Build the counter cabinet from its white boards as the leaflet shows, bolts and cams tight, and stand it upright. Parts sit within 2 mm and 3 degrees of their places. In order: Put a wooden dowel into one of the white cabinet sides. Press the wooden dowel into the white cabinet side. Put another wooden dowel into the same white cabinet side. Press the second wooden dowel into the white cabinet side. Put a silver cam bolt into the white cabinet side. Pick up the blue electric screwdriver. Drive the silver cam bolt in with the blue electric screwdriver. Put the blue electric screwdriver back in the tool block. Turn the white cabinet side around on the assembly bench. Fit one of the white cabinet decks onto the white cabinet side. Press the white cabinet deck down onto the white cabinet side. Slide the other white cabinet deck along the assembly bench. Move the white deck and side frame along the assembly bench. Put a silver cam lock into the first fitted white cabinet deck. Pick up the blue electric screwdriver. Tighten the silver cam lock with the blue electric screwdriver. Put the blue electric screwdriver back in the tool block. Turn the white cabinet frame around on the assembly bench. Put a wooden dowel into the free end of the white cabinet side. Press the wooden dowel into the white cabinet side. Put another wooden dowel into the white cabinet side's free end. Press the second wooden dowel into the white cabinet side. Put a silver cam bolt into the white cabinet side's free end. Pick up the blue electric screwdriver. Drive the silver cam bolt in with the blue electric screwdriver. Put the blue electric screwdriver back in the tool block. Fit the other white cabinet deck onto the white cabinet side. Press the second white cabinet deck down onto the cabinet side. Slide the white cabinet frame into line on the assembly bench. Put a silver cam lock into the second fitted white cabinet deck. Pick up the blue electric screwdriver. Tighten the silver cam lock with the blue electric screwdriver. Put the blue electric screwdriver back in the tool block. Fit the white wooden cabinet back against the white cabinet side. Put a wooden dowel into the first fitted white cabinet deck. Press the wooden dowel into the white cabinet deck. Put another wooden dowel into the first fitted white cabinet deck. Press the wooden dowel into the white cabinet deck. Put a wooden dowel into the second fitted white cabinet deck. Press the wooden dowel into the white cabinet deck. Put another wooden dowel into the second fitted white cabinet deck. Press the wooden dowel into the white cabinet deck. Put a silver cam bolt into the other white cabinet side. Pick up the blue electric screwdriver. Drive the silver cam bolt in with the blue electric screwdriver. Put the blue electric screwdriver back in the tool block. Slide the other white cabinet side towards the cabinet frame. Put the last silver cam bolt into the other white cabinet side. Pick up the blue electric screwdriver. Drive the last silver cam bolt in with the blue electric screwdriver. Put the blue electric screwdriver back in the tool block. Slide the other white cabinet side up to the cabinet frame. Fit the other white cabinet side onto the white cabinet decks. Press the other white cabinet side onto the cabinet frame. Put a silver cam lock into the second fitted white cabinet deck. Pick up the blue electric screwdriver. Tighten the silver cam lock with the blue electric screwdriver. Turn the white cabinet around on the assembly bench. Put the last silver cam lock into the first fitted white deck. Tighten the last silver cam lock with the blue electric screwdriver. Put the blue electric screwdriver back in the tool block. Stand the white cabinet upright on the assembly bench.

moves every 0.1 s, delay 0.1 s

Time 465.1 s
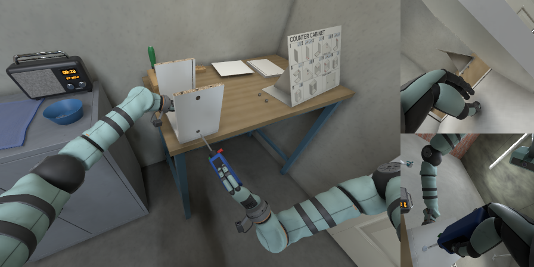C546 R519598315459497591455414477037t513514604i518564605m504564605e605573292 L493600377539590517417543464016t518474603i520446605m505446605e424576298 E496535

Lt507527501
Lt506527501
R499499499 Lt505527502
Lt504527502
Rt499519496 Lt502527502
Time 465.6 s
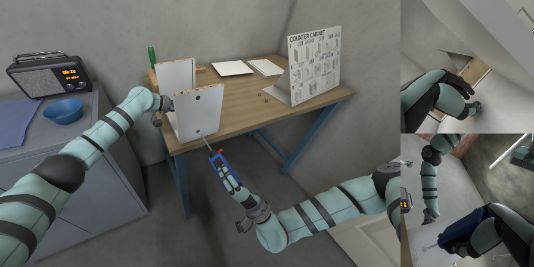C546 R519598314459497591455414477037t512514604i518563605m504564605e605573292 L493600377539590517417543464016t518475603i520446605m505446605e424576298 E496535

Lt501526502
Lt501526502
Lt500525502
R501499496 L500510499t500525502
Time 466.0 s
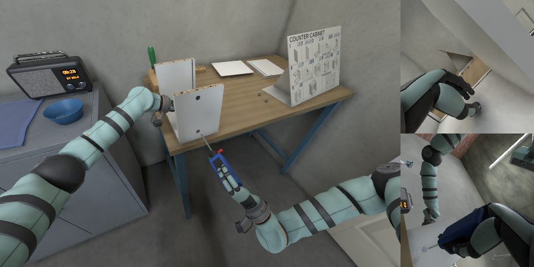C546 R519598315459497591455414477037t511514604i518563605m504565605e605573292 L493600377539590517417543464017t516475604i520446605m505446605e424576299 E496535

R505499490 L500508499t499525502
R514491494501501498500e510487496 L500504499
R524477507502502495500e519466494 L500501498t498524501
R530467519503505491500e526450489 L499498498t497523501
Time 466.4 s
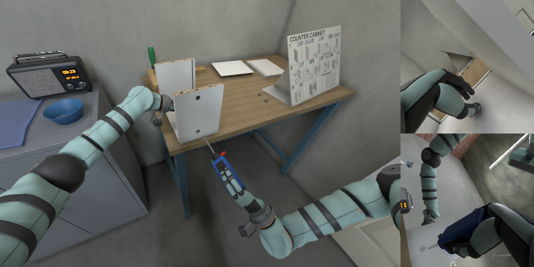C546 R523596313460498591453415477037t511514604i518563605m504565605e610566289 L493599377539591516417543464019t516478605i520446605m505446605e424575299 E496535

R531462524504507487500e526443483 L498495498t497520500
R532460526504509485500e524442476 L498493498t496515500
R533459525504510485500 L497491498t496510499
R533459524503512486500 L498490498t497501500
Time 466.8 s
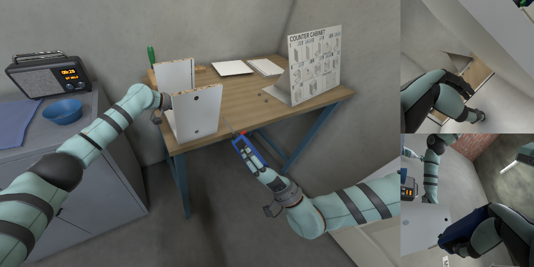C546 R538580323470500595435427479037t511514604i518563605m504565605e621541278 L493597376539591516417542464036t513494606i520446605m505446605e423574298 E496535

R534459522502513488500 L499488498t500486500
R536459520501514490500 L499489498t501482499
R536459519500515492500 L500489498t502484499
R536459517497516495500 L500489498t501490499
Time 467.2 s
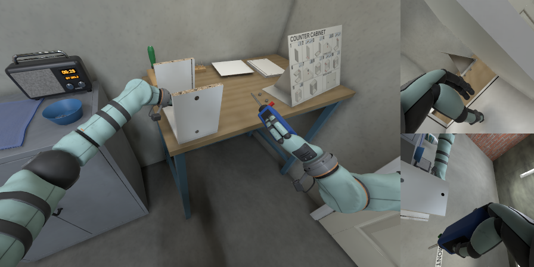C546 R555563333489502599420440493037t511515604i518563605m504565605e629529257 L493593376539591517417542464025t512483605i520446605m505446605e422572299 E496535

R536459516495517498500 L499489499
R533462512493516500500 L498488499
R529467509492514502500 L499485498
R524473506492512504500 L499482498e499488503
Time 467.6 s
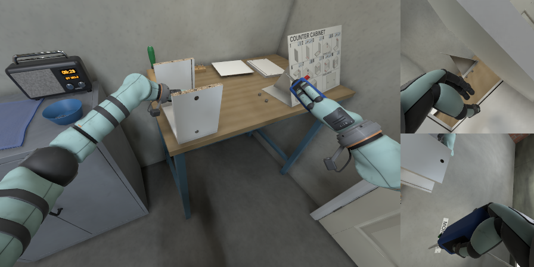C546 R571547340513512598419443517037t511515604i518564605m504565605e631527240 L493588376539591517417542464018t513476605i520446605m505446605e422569299 E496535

R519477504492510505500t499518496 L499481499
R515481503492509505500 L499482499
R513484502492508505500 L499482498
R512486501492507505500 L499482498
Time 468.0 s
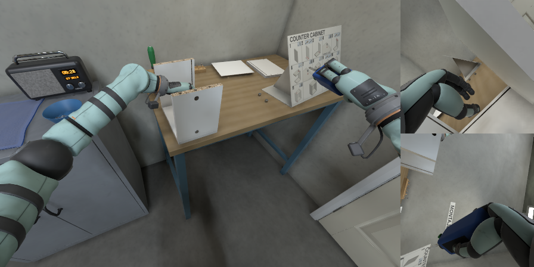C546 R580539342525526593428441536037t511514604i518563605m504565605e631528235 L493581376539591517417542464018t513476605i520446605m505446605e421564301 E496535

R511487500492506505500 L499482498
R510488500492506506500 L499482498
R509488500492505506500 L499482499
R508489500491505505500 L499482499
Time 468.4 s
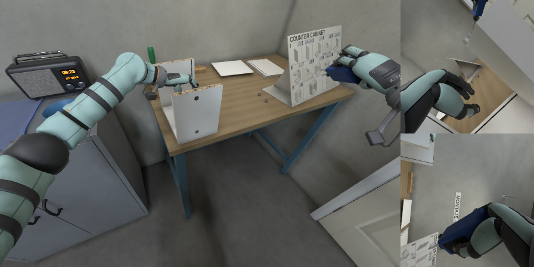C546 R585535343531540586437441550037t511514604i518563605m504565605e631527233 L493573376539591517417542464018t513476605i520446605m505446605e421560301 E496535

R508490499491505506500 L499482498
R508491499491505506500 L499481498
R508491499490505506500 L498481498
R507491499489504507500 L498482498
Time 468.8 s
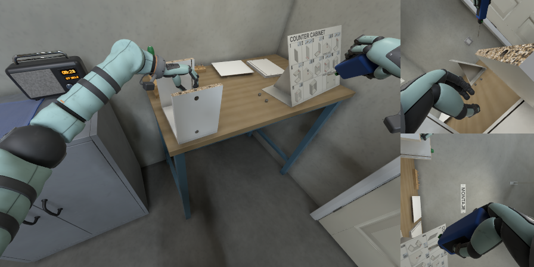C546 R590532343533554577446444562037t511514604i518563605m504565605e630525234 L493566376539591517417542464018t513476605i520446605m505446605e421556302 E496535

R507491499488504508500 L499482499
R507492499487505508500 L499482499
R507493499486505508500 L499481498
R507494499485505509500 L499482498
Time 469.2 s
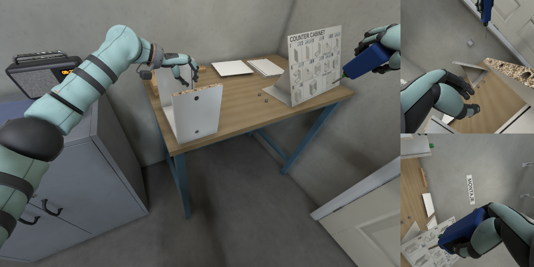C546 R593530343530572563457451576037t511514604i518563605m504565605e630524237 L493558376539591517417542464018t513476605i520446605m505446605e422552303 E496535

R507495499483505510500 L499481498
R507496499481504511500 L499481498
R506497500480504512500 L498482498
R505499500478504513500 L498482498
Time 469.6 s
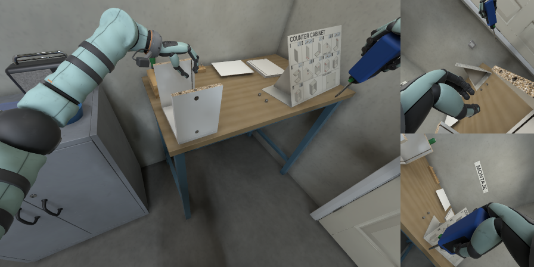C546 R597530342520590539469468590037t510515604i518563605m504565605e629522245 L493551376539591517417542464018t513476605i520446605m505446605e424547303 E496535

R504502501476503513500 L499482499
R503503501478502512500 L499486498
R501503500483502509500e492493520 L499493498
R499501499490501506500
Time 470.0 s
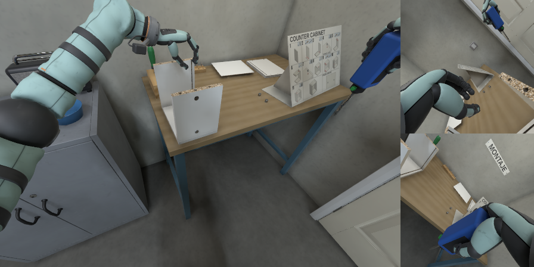C546 R598532342503600506476495597037t510515604i518563605m504565605e626519255 L493545376539591517417542464018t513476605i520446605m505446605e425544303 E496535

hold
R499497498
hold
hold
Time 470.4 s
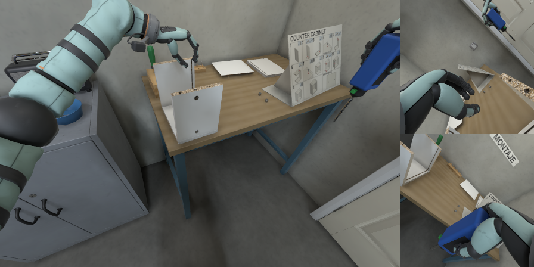C546 R598532342499600500476499597037t510515604i518563605m504565605e626518255 L493545376539591517417542464018t513476605i520446605m505446605e425543303 E496535

hold
hold
R498497498 L498499498
R498497497 L498499498
Rt502518497
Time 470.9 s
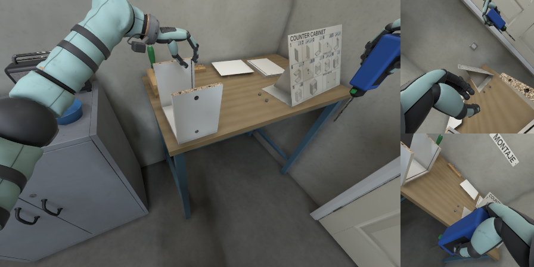C546 R598532342500600501477499597037t510515604i518563605m504565605e626519255 L493545376539591517417542464018t513476605i520446605m505446605e425544303 E496535

hold
hold
B501501501
B505505506
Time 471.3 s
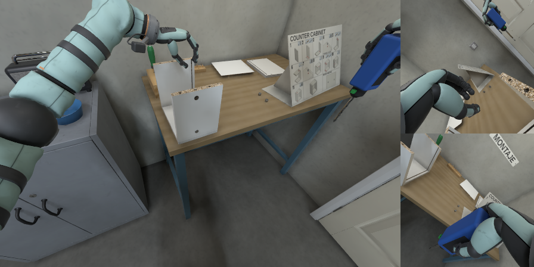C546 R598532342500600501477499597037t510515604i518564605m504565605e625519255 L493545376539591517417542464018t513476605i520446605m505446605e425544303 E496535

B513514514
R495497501499500499500 B522523523
B529531532
B535538540
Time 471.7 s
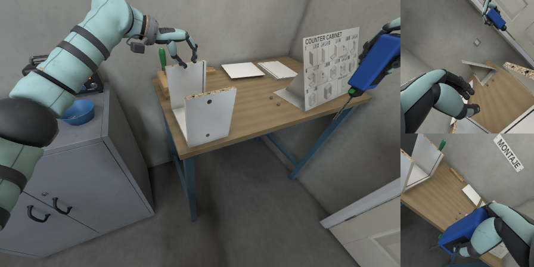C546 R597533343500600500477500597037t510515604i518564605m504565605e623518258 L492545377539591517417542464018t513476605i520446605m505446605e423544304 E496535

B539544544
B541546547
B542547548
B541546547
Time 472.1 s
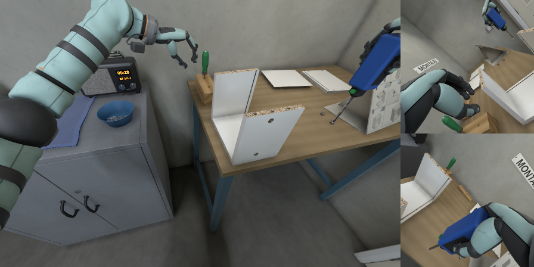C546 R598532342500600500477500597037t510515604i518564605m504565605e625518255 L493545376539591517417542464018t513476605i520446605m505446605e424544303 E496535

B538543544
B534538539
B528531532
B521522524
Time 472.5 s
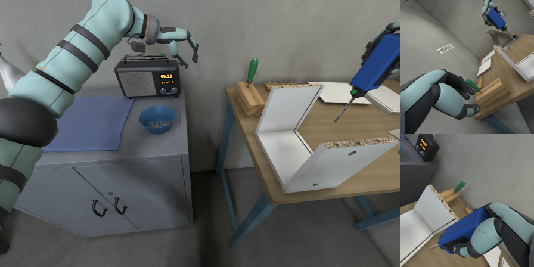C546 R599532341500600499477501597037t510515604i518564605m504565605e627518254 L494545376539590516417543464018t513476605i520446605m505446605e426543302 E496535

B513513514
hold
hold
hold
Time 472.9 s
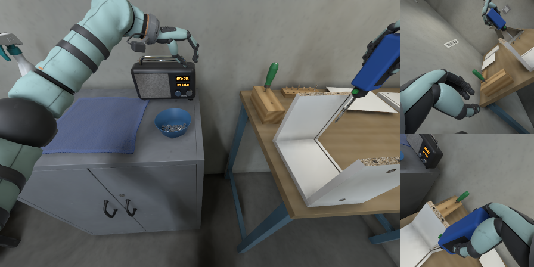C546 R599532341500600500477500597037t510515604i518564605m504565605e626518254 L493545376539591517417543464018t513476605i520446605m505446605e425544303 E496535

hold
R496498502500500500500
hold
hold
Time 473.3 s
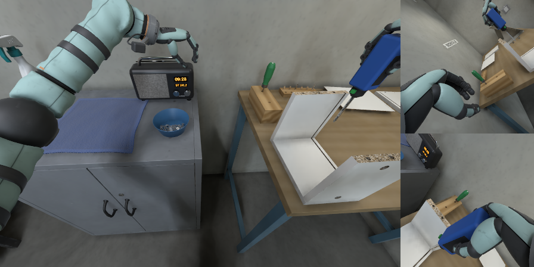C546 R598532342500600500477500597037t510515604i518564605m504565605e626518255 L493545376539591516417542464018t513476605i520446605m505446605e425544303 E496535

hold
R500483498
R498467501500501500500
R493454507500502500500
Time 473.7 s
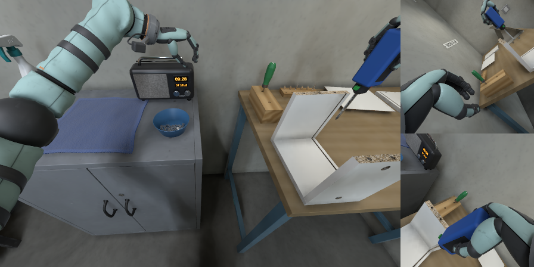C546 R598526342499600500477500597037t510515604i518564605m504565605e623517258 L493545376539591517417542464018t513476605i520446605m505446605e424544303 E496535

R488447515501502499500
R483452526501503499500
R478464536501505499500
R474485544501506499500
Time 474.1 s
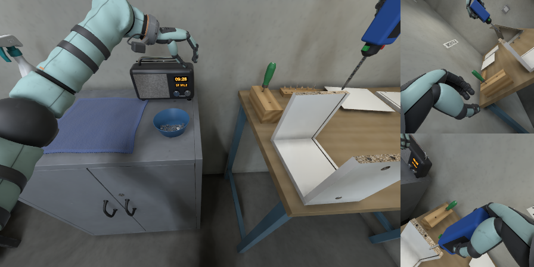C546 R592507354500600500482500598037t510515604i518564605m504565605e611507274 L493545376539591517417542464018t513476605i520446605m505446605e425544303 E496535

R473505547501505499500
R475522546502505499500e471504530
R476532542502505500500e477509526
R479538536502504500500
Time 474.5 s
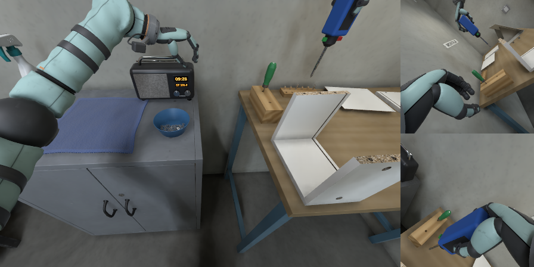C546 R582515374500600501489499599037t510515604i518564605m504565605e598507287 L493545376539591517417542464018t513476605i520446605m505446605e425544303 E496535

R481544532501504499500
R483549528501504499500
R485549524502503500500
R490543515502502500500
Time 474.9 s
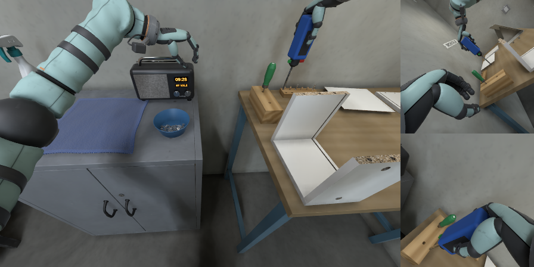C546 R575537387500600501495499600037t511515604i518564605m504565605e594516295 L493545376539591517417542464018t513476605i520446605m505446605e425544303 E496535

R495533507501502500500
R498517501 L499498497
hold
hold
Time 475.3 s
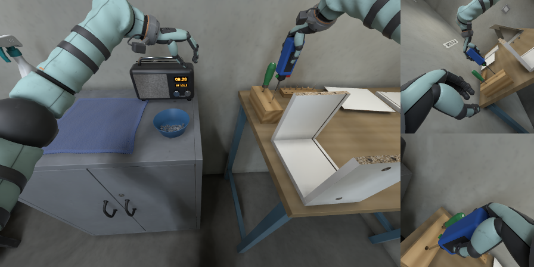C546 R573546390500600502496498600037t510515604i518564605m504565605e595520296 L493545376539591517417542464018t513476605i520446605m505446605e425544303 E496535

hold
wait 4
Rt502518496m500493498
hold
hold
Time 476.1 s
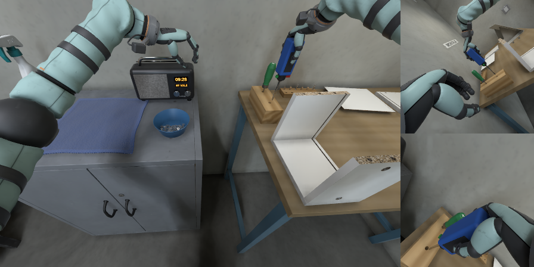C546 R574546390500600502496498600037t511515604i518564605m504565605e596520296 L493545376539591517417542464018t513476605i520446605m505446605e425544303 E496535

R496500498
R495502499
R496501499
hold
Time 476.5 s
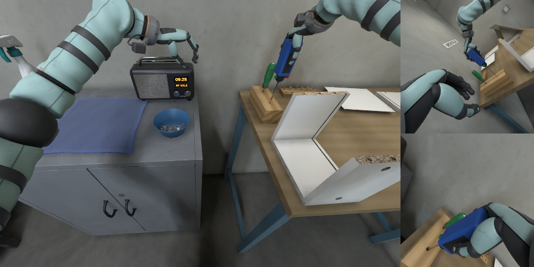C546 R573548390500600502497498600037t511515604i518564605m504565605e595520296 L493545376539591517417542464018t513476605i520446605m505446605e425544303 E496535

hold
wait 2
R500497497
R500498497
R500500498
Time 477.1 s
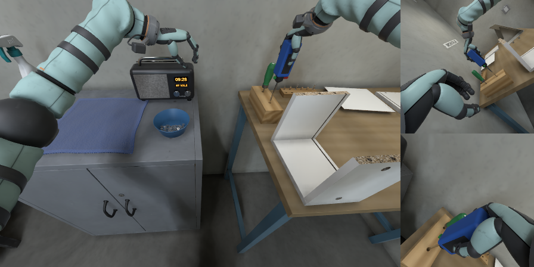C546 R573548390500600502497498600037t511515604i518564605m504565605e596520296 L493545376539591517417542464018t513476605i520446605m505446605e425544303 E496535

R499501498
R499501498
R499501498e496500503
R499501498e497500501
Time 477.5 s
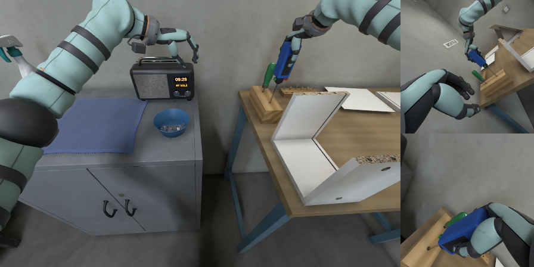C546 R573549390500600502497498600037t511515604i518564605m504565605e596521296 L493545376539591517417542464018t513476605i520446605m505446605e425544303 E496535

R499500497
hold
hold
hold
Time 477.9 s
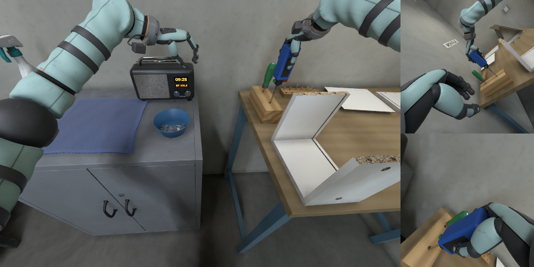C546 R573551390500600502497498600037t511515604i518564605m504565605e597521296 L493545376539591517417542464018t513476605i520446605m505446605e425544303 E496535

R498507498
R498516498
R499520498
R501529500t503518496m500493499
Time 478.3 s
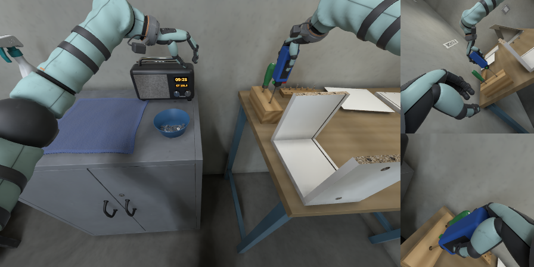C546 R572553390500600503496497600037t510515604i518564605m504565604e598522297 L493545377539590517417543464018t513476605i520446605m505446605e425544304 E496535

R503537502
R502523502
R500508497
hold
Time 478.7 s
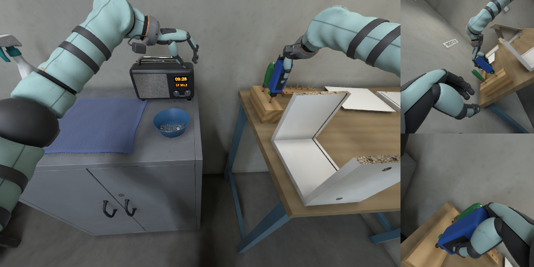C546 R573565390500600502497498600037t512514604i518563605m504564605e599526295 L493546376539591516417542464018t513476605i520446605m505446605e425544302 E496535

hold
hold
R499499499t500514498i499491499m500495499
Rt500505500i500497500m500498500
